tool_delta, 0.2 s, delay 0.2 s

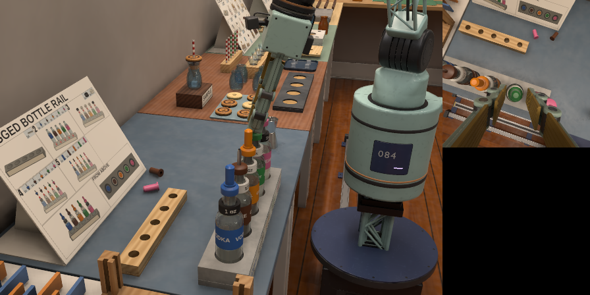R 80 424 1015, -26 97 2, 7 0 100, 44. Base. Camera 665, 0 44 90, 100 0 0

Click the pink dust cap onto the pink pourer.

R513501465 B500500500
